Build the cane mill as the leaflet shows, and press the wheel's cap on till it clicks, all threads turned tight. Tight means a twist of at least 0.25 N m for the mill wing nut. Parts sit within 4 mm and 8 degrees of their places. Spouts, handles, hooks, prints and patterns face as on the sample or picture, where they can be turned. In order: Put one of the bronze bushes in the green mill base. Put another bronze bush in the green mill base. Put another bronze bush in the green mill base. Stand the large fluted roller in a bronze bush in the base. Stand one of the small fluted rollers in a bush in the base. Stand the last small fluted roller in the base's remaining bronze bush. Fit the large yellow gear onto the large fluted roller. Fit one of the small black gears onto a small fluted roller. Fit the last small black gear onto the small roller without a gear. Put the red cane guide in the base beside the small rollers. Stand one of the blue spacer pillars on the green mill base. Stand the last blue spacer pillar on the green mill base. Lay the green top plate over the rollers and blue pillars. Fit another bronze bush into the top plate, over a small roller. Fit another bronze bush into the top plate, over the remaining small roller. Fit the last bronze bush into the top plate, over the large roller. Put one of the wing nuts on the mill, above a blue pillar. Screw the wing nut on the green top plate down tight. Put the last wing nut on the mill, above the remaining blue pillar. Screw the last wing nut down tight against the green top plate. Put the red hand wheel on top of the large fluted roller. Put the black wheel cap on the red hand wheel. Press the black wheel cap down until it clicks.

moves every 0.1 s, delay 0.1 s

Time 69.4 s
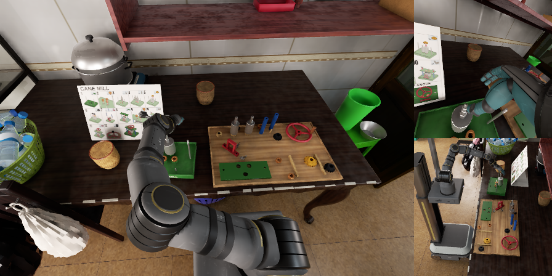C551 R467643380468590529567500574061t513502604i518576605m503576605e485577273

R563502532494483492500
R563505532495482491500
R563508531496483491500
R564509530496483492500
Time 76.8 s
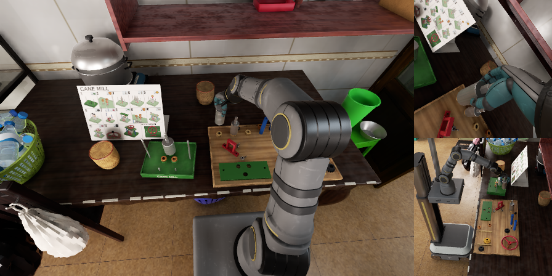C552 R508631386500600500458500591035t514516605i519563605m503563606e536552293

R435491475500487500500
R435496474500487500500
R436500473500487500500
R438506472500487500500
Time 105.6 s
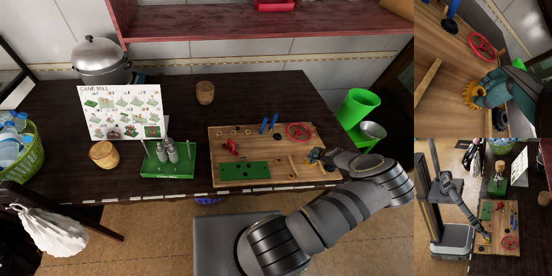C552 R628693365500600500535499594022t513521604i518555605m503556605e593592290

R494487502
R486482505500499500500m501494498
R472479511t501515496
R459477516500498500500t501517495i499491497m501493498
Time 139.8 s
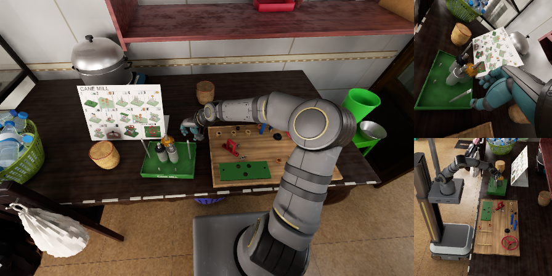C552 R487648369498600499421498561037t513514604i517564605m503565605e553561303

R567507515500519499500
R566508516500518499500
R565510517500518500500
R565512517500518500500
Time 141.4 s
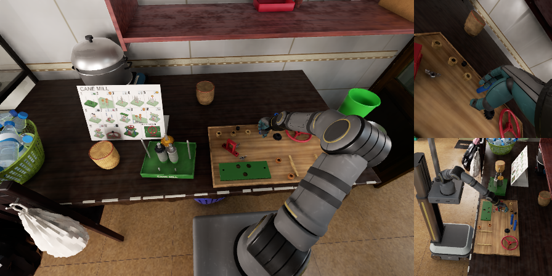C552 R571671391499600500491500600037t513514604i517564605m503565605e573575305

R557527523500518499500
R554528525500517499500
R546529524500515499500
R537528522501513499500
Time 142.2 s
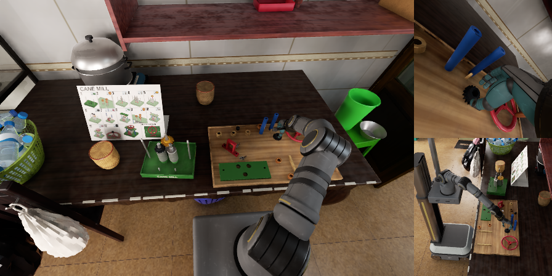C552 R596686403499600500519500598037t513514604i517564605m503565605e573595315

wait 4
R500499500
hold
hold
hold
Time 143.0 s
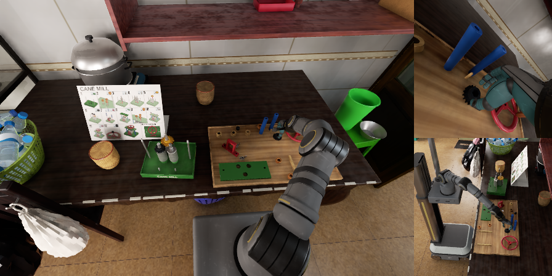C552 R596687403499600500519500598037t513514604i517564605m503565605e573596315

hold
hold
hold
R499500500
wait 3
R501502502
R502506503500500499500
R502511503
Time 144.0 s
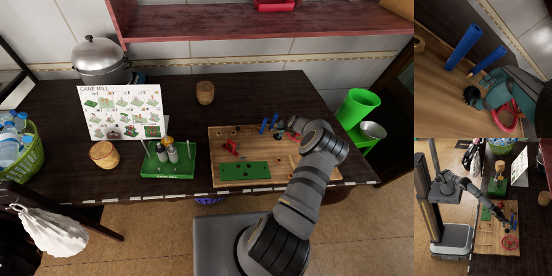C552 R596687403499600500519500598037t513514604i517564605m503565605e573596316

R502514503
R501514501
R501511501
R500507500
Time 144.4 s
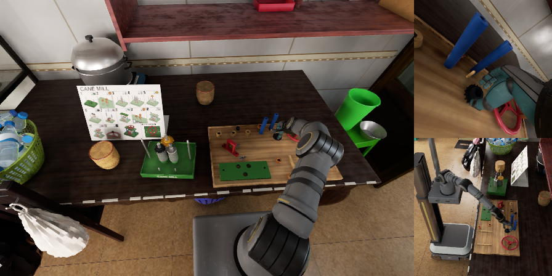C552 R596691404500600500519500598037t513514604i517564605m503565605e573600317

hold
hold
hold
Rt500504500i500497500m501497500
Rt500506500i500495500m501495500
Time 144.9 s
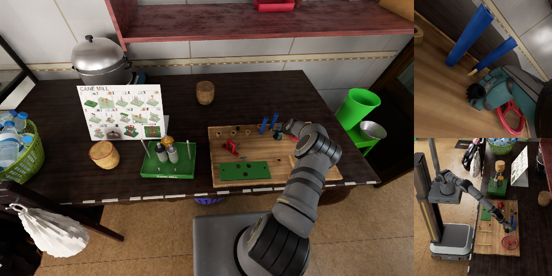C552 R596693404500600500519500598037t513514604i517564605m503565605e573602317

Ri500495500
Rt500505500i500494500m500498500
Rt500499500i500494500m500501500
Rt500501500i500499500m500499500
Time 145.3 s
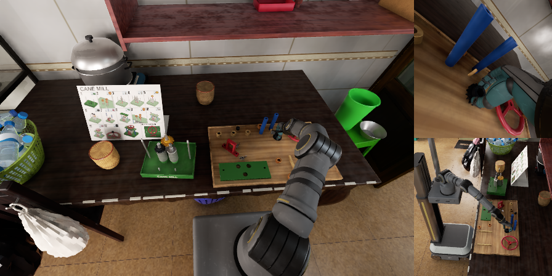C552 R596693404500600500519500598029t513519605i517558606m504561605e573602317

Rt500507498i500495498m500497499
hold
Rt500509498m500497499
Ri500497499m500496499
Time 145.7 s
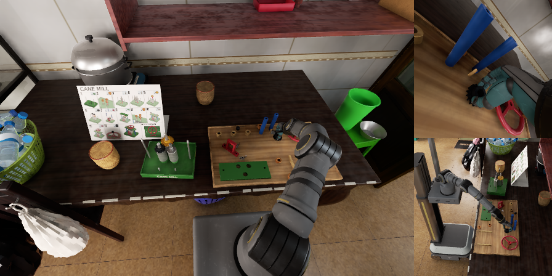C552 R596693404500600500519500598023t513522604i517555604m504559605e573602317

Rt500507499i500495500
Rt501508498i500495499
Rt501509498i500494499m500496499
Rt501511498i500493498m500495499
Rt501511497i500492498
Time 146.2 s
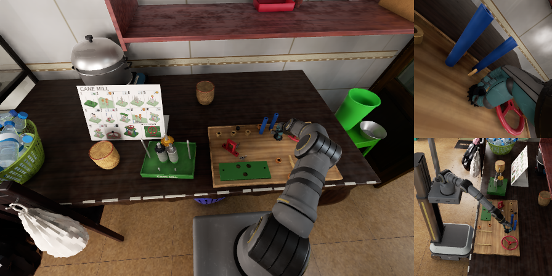C552 R596693404500600500519500598021t513523604i518554605m504559605e573602317

R500498500t501513497m500495499
R500496500t501514496i499491497m500494498
R498490499t501515496i499490497m500493498
R494483496500501500500t501516495m500492498
R486475491500502500500t502517495i499489497
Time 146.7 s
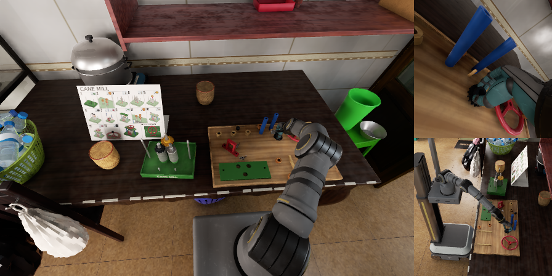C552 R596691404500600500519500598019t513524604i518553605m503558605e573599317

R475470483500503500500t502519494i499489496m501492497
R464466478500504500500
R457465475500505500500
R451464478500506500500
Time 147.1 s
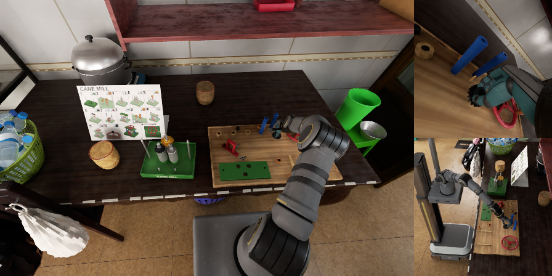C552 R589683400500600501522499598019t513523604i517552605m503557605e568587315

R446465482500507500500
R443466487499507500500
R441467491499506500500
R440468495499506500500
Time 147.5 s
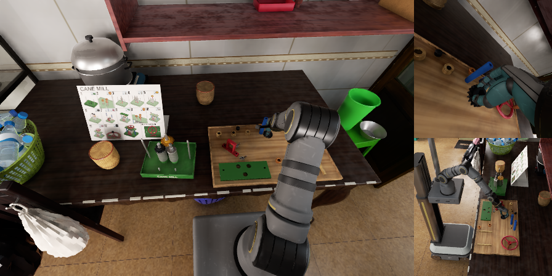C552 R570671393500600501530499595019t513523604i517552605m503557605e546568312

R439469498500506500500
R438470499500506500500
R437471499500506500500
R437473497500506500500
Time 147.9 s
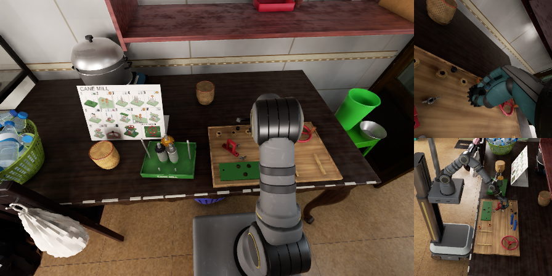C552 R550661392500600500536499593019t513523604i517552605m503557605e525564307

R436476494500506500500
R436478492500506500500e453501474
R435479490500506500500e458502473
R436481488500507500500
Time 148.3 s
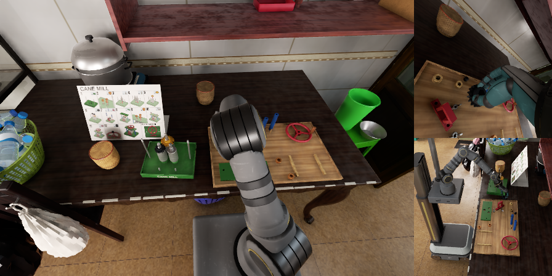C552 R532654391500600500542500591019t513523604i517552605m503557605e511563301

R436483485500507500500
R437486481500507500500
R438488478500507500500
R438491475500507500500
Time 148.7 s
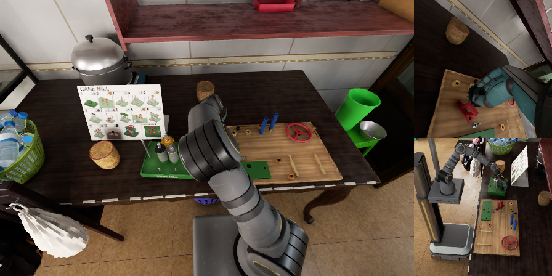C552 R508647385500600500550500586019t513523604i517552604m503557605e497566290

R439493474500507500500
R439496473500507500500
R439498473500507500500
R439501473499507500500
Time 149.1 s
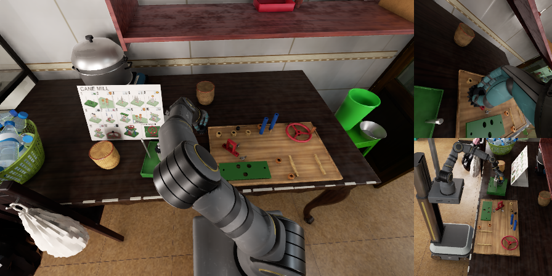C551 R494644378500600501556499583019t513523604i517552604m503557605e495567283

R439504473499507500500
R445508475499506500500
R452512478500505500500
R465514484500504501500
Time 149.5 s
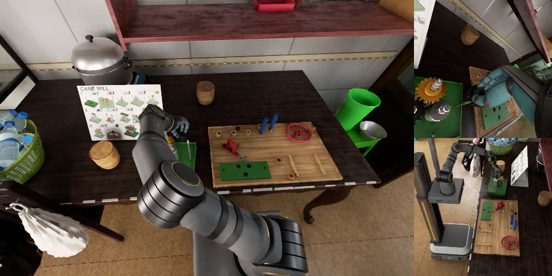C551 R474645369501600500562499578019t513523604i517552604m503557605e489573278

R478513490
R490509495
hold
R500501500
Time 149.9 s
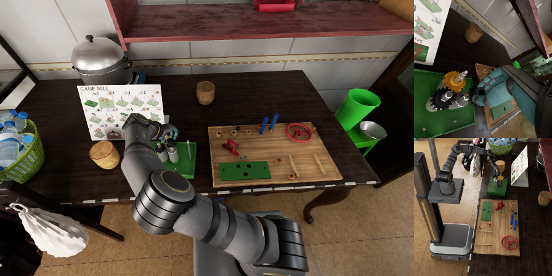C551 R464650365500600500565500576019t513523604i517552604m503557605e485578278

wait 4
R502499501
Rt501519494i500490497m500491497
hold
hold
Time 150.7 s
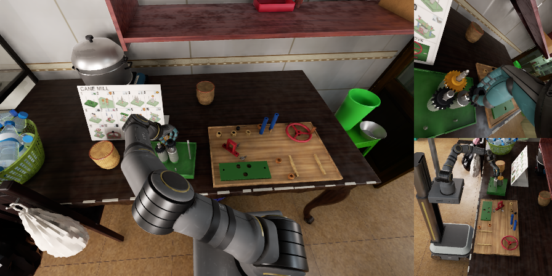C551 R464650365500600500565500576019t513523604i518552605m503557605e485578278

hold
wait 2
R501499501500502499500
R501499502499505499500
R500500503498510499500
